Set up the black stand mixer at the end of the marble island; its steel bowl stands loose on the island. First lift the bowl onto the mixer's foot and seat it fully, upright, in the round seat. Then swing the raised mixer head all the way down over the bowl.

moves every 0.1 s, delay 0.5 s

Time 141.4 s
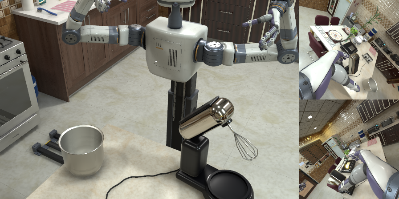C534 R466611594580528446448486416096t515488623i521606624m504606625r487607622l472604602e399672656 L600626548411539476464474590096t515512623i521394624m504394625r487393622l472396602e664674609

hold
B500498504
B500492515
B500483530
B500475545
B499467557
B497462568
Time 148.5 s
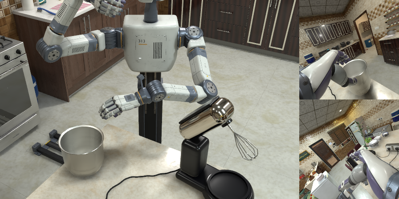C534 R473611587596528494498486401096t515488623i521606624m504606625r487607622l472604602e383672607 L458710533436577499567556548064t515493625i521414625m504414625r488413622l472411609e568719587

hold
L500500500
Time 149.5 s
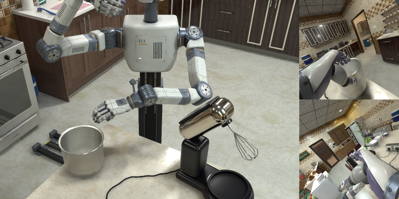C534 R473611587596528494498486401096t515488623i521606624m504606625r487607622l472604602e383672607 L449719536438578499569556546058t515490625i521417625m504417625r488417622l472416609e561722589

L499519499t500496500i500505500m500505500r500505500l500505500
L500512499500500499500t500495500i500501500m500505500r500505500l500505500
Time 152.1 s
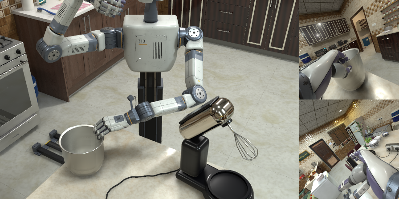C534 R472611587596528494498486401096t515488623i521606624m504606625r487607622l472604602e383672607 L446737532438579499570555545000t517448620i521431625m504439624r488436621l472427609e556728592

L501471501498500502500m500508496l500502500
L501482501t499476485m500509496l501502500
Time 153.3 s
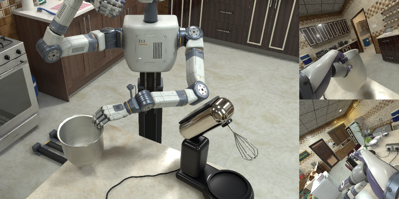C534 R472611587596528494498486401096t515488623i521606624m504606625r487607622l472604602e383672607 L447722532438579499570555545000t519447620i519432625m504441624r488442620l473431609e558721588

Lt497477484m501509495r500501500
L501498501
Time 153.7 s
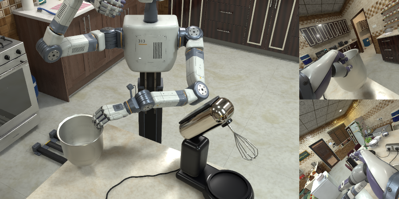C534 R472611587596528494498486401096t515488623i521606624m504606625r487607622l472604602e383672607 L446722532438579499570555545000t519447620i520432625m504440624r488442621l473432609e558721588

L538495515497500501500
L548494519496500500500
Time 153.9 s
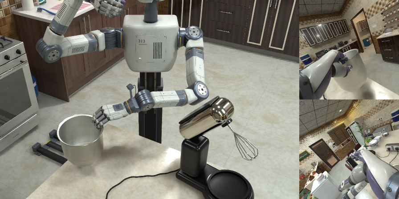C534 R472611587596528494498486401096t515488623i521606624m504606625r487607622l472604602e383672607 L446722532438579499570555545000t519447620i520432625m504440624r488441620l473432609e558721588

L553494522496500500500t495477485i501520493r500501500l499501500
L554494523496501500500
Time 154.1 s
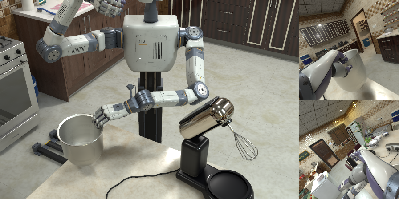C534 R472611587596528494498486401096t515488623i521606624m504606625r487607622l472604602e383672607 L446722532438579499570555545000t519447620i520432625m504440624r488442621l473432609e558721588

L554494523496501500500
L555496523496501500500r500499500l500502500
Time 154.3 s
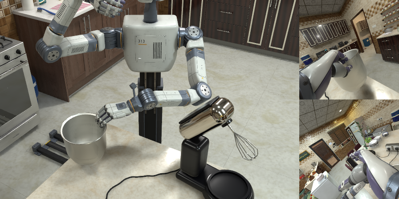C534 R472611587596527494498486401096t515488623i521606624m504606625r487607622l472604602e383672607 L451721534438579498570556545000t519447620i520432625m504440624r488442621l473432609e561722589

L555497523497501500500e551499526
L555499523497501500500
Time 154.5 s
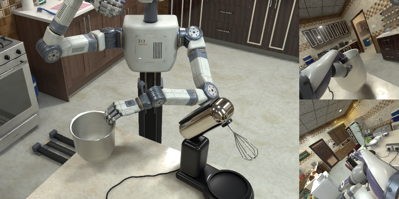C534 R472611587596528494498486401096t515488623i521606624m504606625r487607622l472604602e383672607 L461720538439579496570557543000t519447620i520432625m504440624r488441621l473432609e570724591

L555499523t494477485r500501500
L555499523
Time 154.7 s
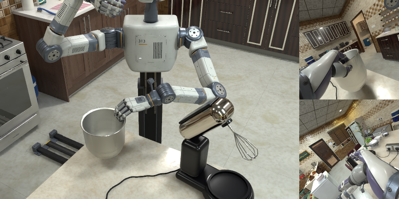C534 R473611587596528494498486401096t515488623i521606624m504606625r487607622l472604602e383672607 L472719542439579494570557542000t519447620i520432625m504440624r488442621l472431609e580726594

L555499523
L555499523
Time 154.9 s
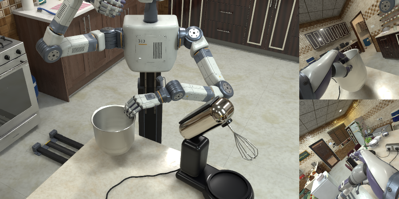C534 R472611587596527494498486401096t515488623i521606624m504606625r487607622l472604602e383672607 L482719547439579493571558541000t519447620i521432625m504440624r488442621l473432609e590727598

L555499523t493478485r500499500l501502500
L555499523
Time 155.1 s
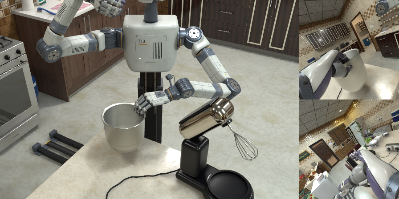C534 R473611587596528494498486401096t515488623i521606624m504606625r487607622l472604602e383672607 L493719551440579492571558539000t519447620i521432625m504441624r488441621l473432609e600726604

L555499523
L555499523r500501500
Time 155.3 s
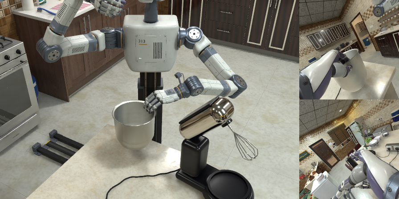C534 R473611587596528494498486401096t515488623i521606624m504606625r487607622l472604602e383672607 L504719555440579492571558539000t519447620i520432625m504441624r488442621l473432609e610725611

L555499521e529472550
L556500519e525469549
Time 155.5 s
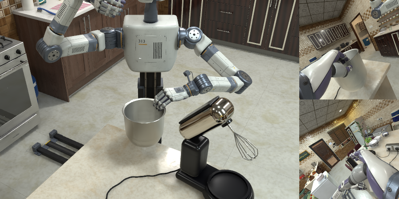C534 R472611587596528494498486401096t515488623i521606624m504606625r487607622l472604602e383672607 L512719559440579492571558539000t519447620i520432625m504441624r488442621l473432609e618724619

L557499515t492478485r500499500
L559499510
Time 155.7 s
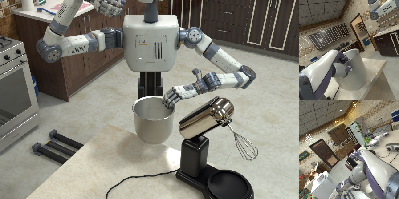C534 R473611587596528494498486401096t515488623i521606624m504606625r487607622l472604602e383672607 L525719564440579492571558539000t518447620i521432625m504441624r488441621l473432609e625721628

L559499503499501501500
L559499496r500501500e501499517
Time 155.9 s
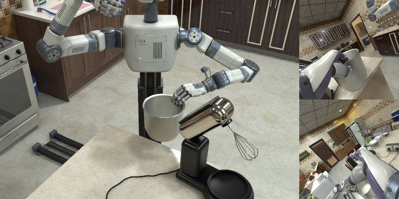C534 R473611587596528494498486401096t515488623i521606624m504606625r487607622l472604602e383672607 L536719568440579492571558539000t518447620i520432625m504441624r488442621l473432609e632718638

L558500489e498509507
L557502483e497510496
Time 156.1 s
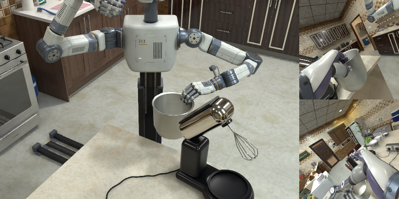C534 R473611587596528494498486401096t515488623i521606624m504606625r487607622l472604602e383672607 L544719571440579492571558539000t518447620i521432625m504441624r488442621l473432609e637711647

L555503477t492478486r500499500e497508485
L553503472e494512475
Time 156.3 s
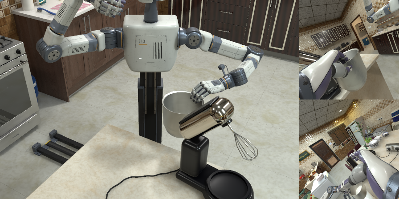C534 R473611587596528494498486401096t515488623i521606624m504606625r487607622l472604602e383672607 L555719574440579492571558539000t518447620i521433625m504441624r488441621l473432609e640705655

L550504467499499501500e491516466
L546504462499498501500m500510495r500501500
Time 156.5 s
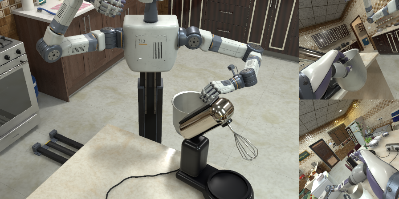C534 R473611587596528494498486401096t515488623i521606624m504606625r487607622l472604602e383672607 L567718573440579492571558539000t518447620i521433625m504441624r488441621l473432609e641704659

L540504459499495500500
L533503458499491500500
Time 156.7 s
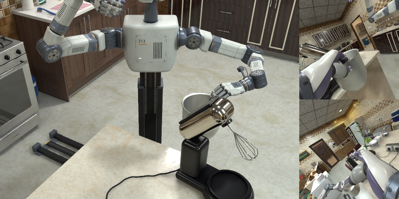C534 R473611587596528494498486401096t515488623i521606624m504606625r487607622l472604602e383672607 L580719569440579492571558539000t518447620i520433625m504441624r488442621l473432609e641705659

L525503461499489501500
L517501467499490501500t492477485i500519494r500498500l500502499
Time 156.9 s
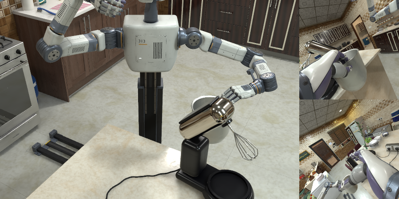C534 R473611587596528494498486401096t515488623i521606624m504606625r487607622l472604602e383672607 L590720563439579492571558539000t518448620i521433625m504441624r488441621l473432609e640707655

L509499477499493501500
L504498488
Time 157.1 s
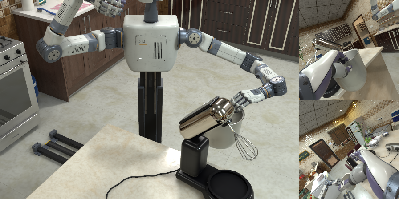C534 R473611587596528494498486401096t515488623i521606624m504606625r487607622l472604602e383672607 L599721556439579491571559540000t518448620i520433625m504441624r488441621l473432609e637711648

Lr500503499
hold
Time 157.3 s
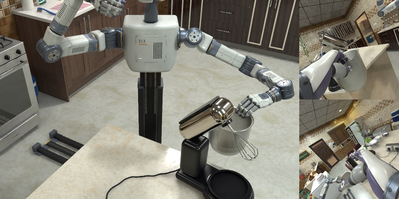C534 R473611587596528494498486401096t515488623i521606624m504606625r487607622l472604602e383672607 L604722549440579488569558543000t518448620i520433625m503441624r488442621l473432609e635712640

Ll499500500
L500499499499499500500i501519493r500500501
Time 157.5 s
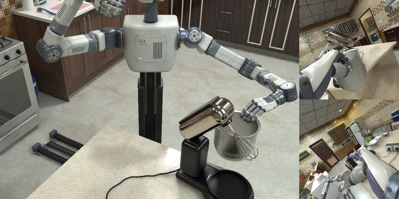C534 R473611587596528494498486401096t515488623i521606624m504606625r487607622l472604602e383672607 L608722541441579484565558549000t518448620i520433625m503441624r488441621l473432609e633713635

L500499490499496501500
L500499480500493501500r500499500
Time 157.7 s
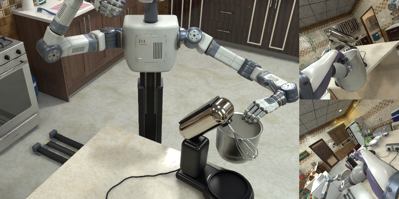C534 R473611587596528494498486401096t515488623i521606624m504606625r487607622l472604602e383672607 L608722539441579483564558550000t518448620i520433625m503441624r488440621l473433609e632713633

L498499470500491502500r500497501l500502500
L494499464500489502500
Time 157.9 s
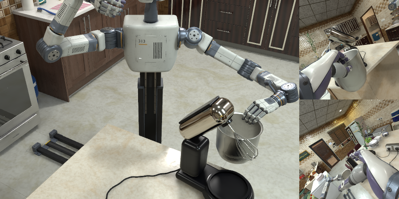C534 R473611587596528494498486401096t515488623i521606624m504606625r487607622l472604602e383672607 L608722539441579483564558550000t518448620i520433625m503441624r488442620l473433609e632713633

L488499462500489502500i500518493r500501500
L483499463499489501500i500518494r500501499e490501483
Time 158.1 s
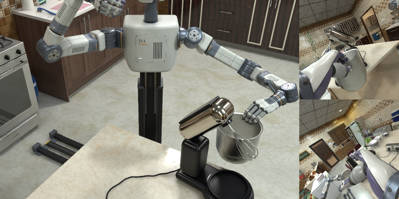C534 R473611587596528494498486401096t515488623i521606624m504606625r487607622l472604602e383672607 L609722539442580482564558550000t518448620i521433625m503441624r488442621l472432609e632713633

L478498465499489500500
L475498467498489500500
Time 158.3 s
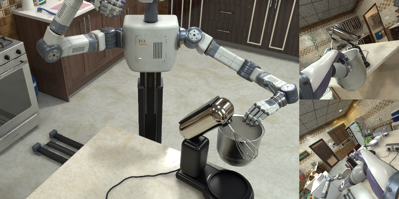C534 R473611587596528494498486401096t515488623i521606624m504606625r487607622l472604602e383672607 L608722536442579481562558553000t518448620i521433625m503441624r488442621l473431609e631714631

L473498468498490501500r500502500
L473498470498492501500
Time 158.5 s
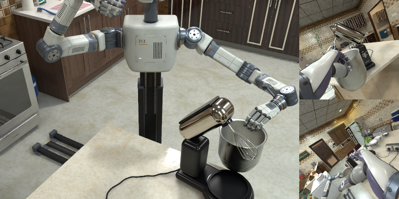C534 R473611587596528494498486401096t515488623i521606624m504606625r487607622l472604602e383672607 L607723527443579477556558559000t518448620i521433625m503441624r487439622l473431609e629714627

L474498473498494500500
L478498477498496500500m502510494r500497501
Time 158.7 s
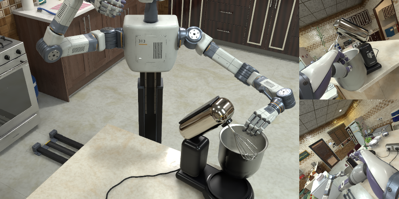C534 R473611587596528494498486401096t515488623i521606624m504606625r487607622l472604602e383672607 L604723519445579473552558563000t518448620i522433625m503441624r488441621l473431609e626714623

L483498483
L488498487
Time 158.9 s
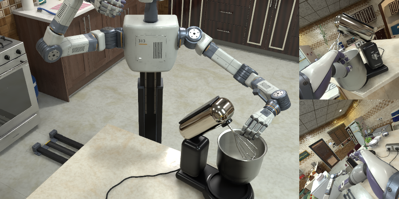C534 R473611587596528494498486401096t515488623i521606624m504606625r487607622l472604602e382672607 L599723512447579469547558567000t518448620i522433625m503441624r487441621l473431609e624714620

L494498493498499500500r500500499
L498498498
